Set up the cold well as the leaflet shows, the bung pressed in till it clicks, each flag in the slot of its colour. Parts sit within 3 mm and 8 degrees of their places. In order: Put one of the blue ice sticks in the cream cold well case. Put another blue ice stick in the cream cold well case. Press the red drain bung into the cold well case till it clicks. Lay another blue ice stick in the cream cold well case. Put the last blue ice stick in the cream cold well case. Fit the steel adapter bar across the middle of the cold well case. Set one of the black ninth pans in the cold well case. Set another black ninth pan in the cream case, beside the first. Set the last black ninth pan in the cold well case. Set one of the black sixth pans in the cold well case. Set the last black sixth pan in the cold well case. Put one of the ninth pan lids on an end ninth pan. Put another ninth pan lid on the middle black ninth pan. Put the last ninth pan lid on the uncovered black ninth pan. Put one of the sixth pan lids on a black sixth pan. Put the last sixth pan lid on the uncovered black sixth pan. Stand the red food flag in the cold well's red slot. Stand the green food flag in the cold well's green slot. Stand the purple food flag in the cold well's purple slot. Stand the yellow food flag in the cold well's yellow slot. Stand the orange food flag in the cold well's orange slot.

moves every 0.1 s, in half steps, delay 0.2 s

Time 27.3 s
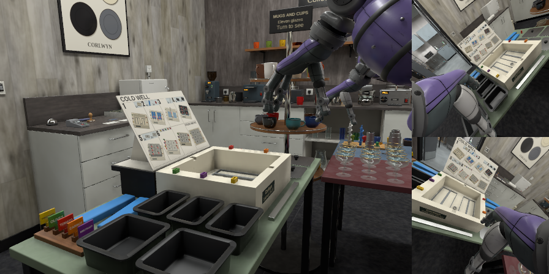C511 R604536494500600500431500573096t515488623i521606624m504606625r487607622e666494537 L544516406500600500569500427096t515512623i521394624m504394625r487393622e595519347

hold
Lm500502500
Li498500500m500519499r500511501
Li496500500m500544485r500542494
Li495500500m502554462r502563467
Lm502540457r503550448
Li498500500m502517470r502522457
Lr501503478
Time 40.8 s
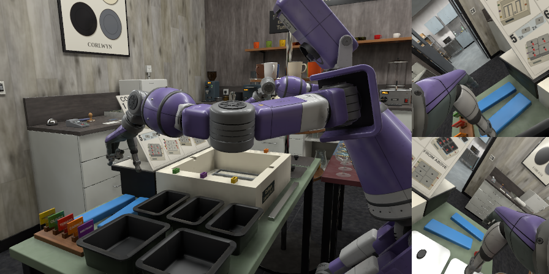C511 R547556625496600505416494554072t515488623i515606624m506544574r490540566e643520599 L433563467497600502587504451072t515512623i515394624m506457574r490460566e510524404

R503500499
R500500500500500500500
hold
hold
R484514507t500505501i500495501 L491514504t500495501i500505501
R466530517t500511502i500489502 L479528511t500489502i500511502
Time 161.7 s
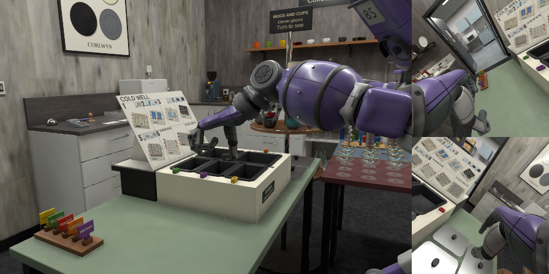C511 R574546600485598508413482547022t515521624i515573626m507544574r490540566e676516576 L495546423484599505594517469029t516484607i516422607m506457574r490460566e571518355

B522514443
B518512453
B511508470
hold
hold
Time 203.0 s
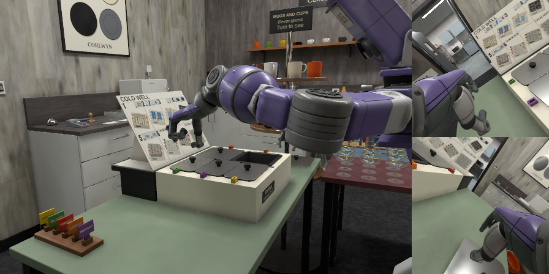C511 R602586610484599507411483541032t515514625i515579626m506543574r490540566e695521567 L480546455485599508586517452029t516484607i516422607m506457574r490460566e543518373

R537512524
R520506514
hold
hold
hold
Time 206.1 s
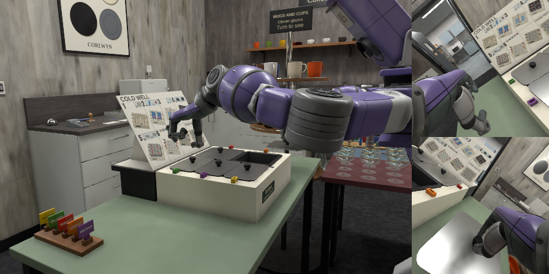C511 R588569586484599507411483541009t515528624i516561625m506545563r490542556e692518568 L480546455485599508586517452029t516484607i516422607m506457574r490460566e543517373

R435468417e431484522
R434478412
R435488414
R432494411
R431494412e398486507
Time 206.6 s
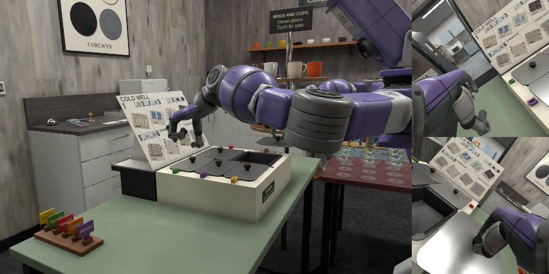C511 R571562564485599507410483541009t515528624i516561625m506545563r490542556e673515574 L480546455485599508586517452029t516484607i516422607m506457574r490460566e543518373

R432494411e390486497
R435494414e396488491
R437496418e398492483
R441498423e400494476
R456502441
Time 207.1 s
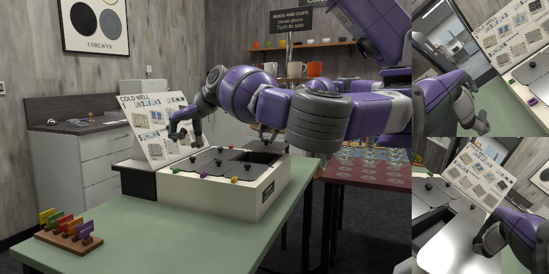C511 R554561541485599507410483541009t515529624i516561625m506545563r490542556e644512572 L480546455485599508586517452029t516484607i516422607m506457574r490460566e543517373

R470502461
R486502480501500503500
hold
hold
R500498500
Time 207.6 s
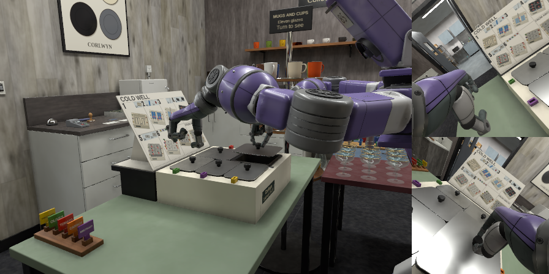C511 R547562531484598507411482541009t515528624i516561625m506545563r490542556e633512568 L480546455485599508586517452029t516484607i516422607m506457574r490460566e543518373

R498500499
R497506501497502501500
R496514500497504501500
R495520501496504502500
R493522500496504502500t503514496r500501500
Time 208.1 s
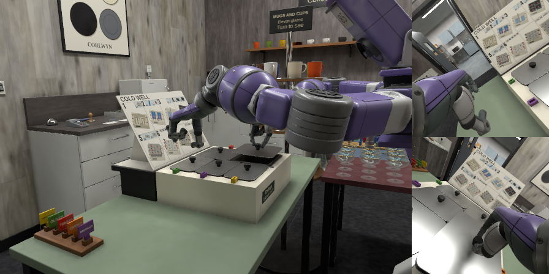C511 R546564531484598506411483543009t515528624i516561625m506545563r490542556e632514568 L480546455485599508586517452029t516484607i516422607m506457574r490460566e543518373

R496520500497504501500
R500516500
R506510501
R510504503
R506504501502500497500
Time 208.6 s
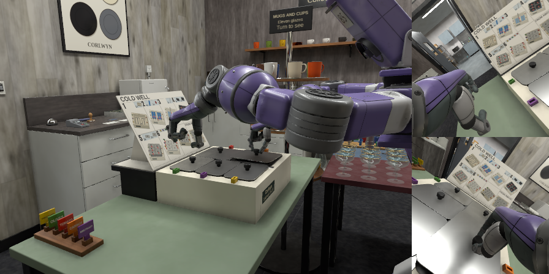C511 R546568531483598505412483545009t516529624i516561625m506545563r490543556e632517568 L480546455485599508586517452029t516484607i516422607m506457574r490460566e543518373

R500506500502500492500
R497506498502500492500e485490494
Re490490494
R498500499501500498500
hold
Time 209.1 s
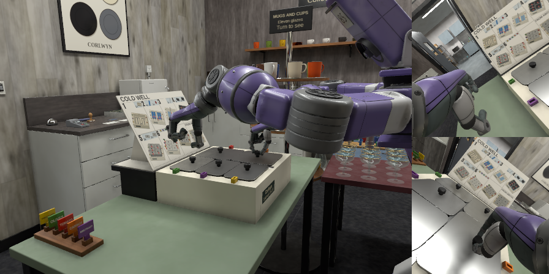C511 R546570531487599506412486545009t516529624i516561625m506545563r490543556e630516568 L480546455485599508586517452029t516484607i516422607m506457574r490460566e543518373

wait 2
Rt501511497i501491497
R500498500t500504499i500497499
R500496500t500499500i500501500
R500492500t500499500i500501500
R500478500t500498500i500501500
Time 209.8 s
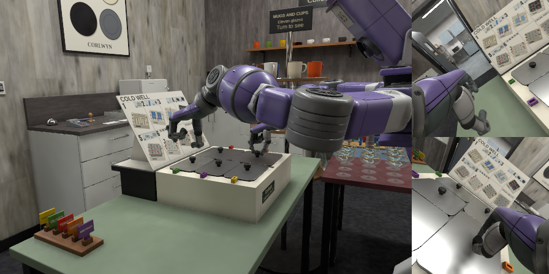C511 R546570531488599507412486545011t516528624i515563625m506545563r490543556e630516567 L480546455485599508586517452029t516484607i516422607m506457574r490460566e543517373

R502464501t500498500i500502500
R503458502t500495500i500507500m500500502r500499501
R508464507t500489500i500512500m500499505r500499505
R525472520500502500500t500490500i500513500m500500506r500499505
R546478537500504500500m500500506r500499505e554488518
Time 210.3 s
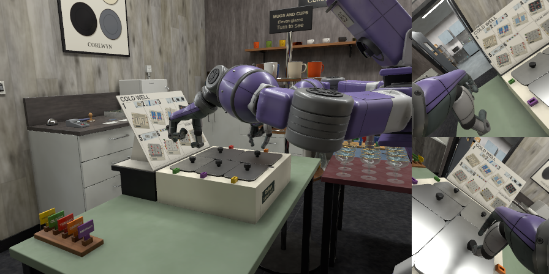C511 R547562532488599507412486545021t516521624i516570625m506544565r490542558e632512568 L480546455485599508586517452029t516484607i516422607m506457574r490460566e543517373

R564482552500506500500m500500506r500499505e581492525
R577482562500508500500r500499504e600492524
R584482566499508502500i499501500r500499503
R584486566500508500500
R583484568502508501500
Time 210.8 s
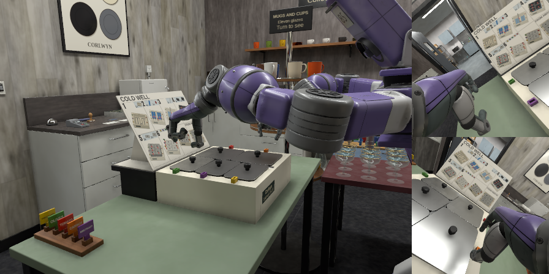C511 R566556548487599507415485550032t515515624i515579625m506544574r490540565e654510574 L480546455485599508586517452029t516484607i516422607m506457574r490460566e543518373

R581484567502506501500
R582484565500506500500
R582484565500508500500m500500501
R585484569500508500500
R583484568500508500500
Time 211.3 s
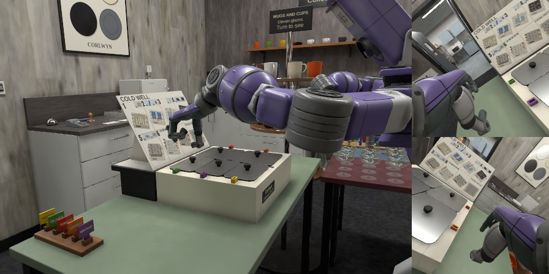C511 R586552564486599509418484555032t516515624i515580625m506544574r490540566e685514571 L480546455485599508586517452029t516484607i516422607m506457574r490460566e543518373

R583484568500508500500
R585484569500508500500
R582484565500508500500e571522456
R573486557503506499500e553524462 Le501506503
R557488546503504499500e536520470
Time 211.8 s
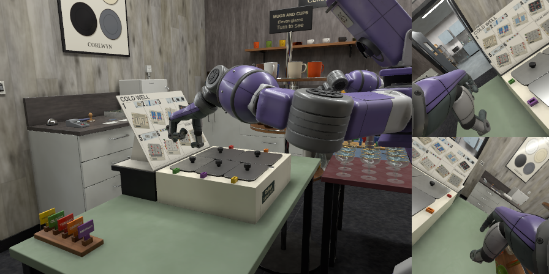C511 R608548583486599510422483561032t516515624i515580625m506544575r490540566e708519560 L480546455485599508586517452029t516484607i516422607m506457574r490460566e543518373

R537492531500504500500
R519500516
hold
hold
hold
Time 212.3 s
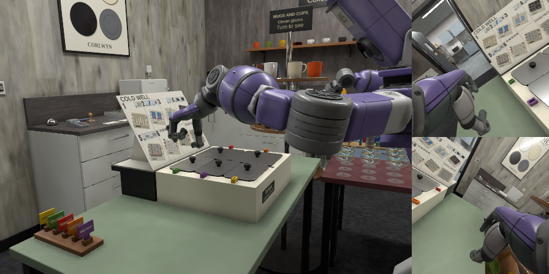C511 R617546590487599511424483563032t516515624i515580625m506544575r490540566e714521555 L480546455485599508586517452029t516484607i516422607m506457574r490460566e543518373

R500500500 Lt500500501i500499502m500500501
Lt501504508i500493510m500499512
Lt502513515i502483516m499485535
Lt498523515i505477513m499463546
Lt499522508i507482506m501443536
Li506492501m502454515
Lt499506499i503497500m501472502
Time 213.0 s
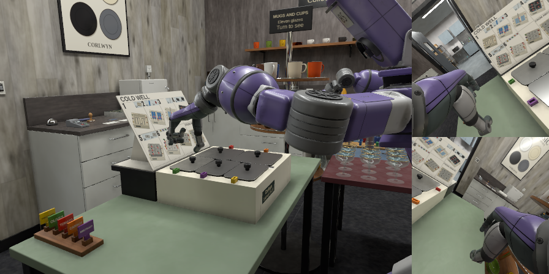C511 R617546590487599511424483563032t516515624i515580625m506544575r490540566e714521555 L480546455485599508586517452082t516506624i520397625m505421624r490460566e543518373

Lt499503499m500490499
hold
B503500501
B514500502
B529501504
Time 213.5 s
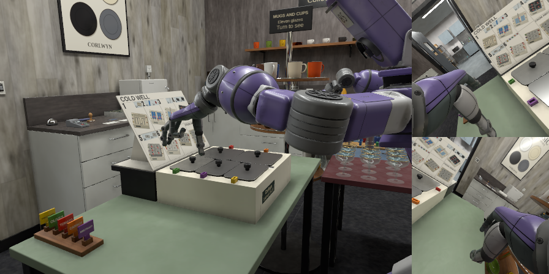C511 R617546590487599511424483563032t516515624i515580625m506544575r490540566e713521555 L480546455485599508586517452096t515512623i523396625m506394626r490460566e542518373

B543502507
B553503509
B558503509
B559503509
B556502509
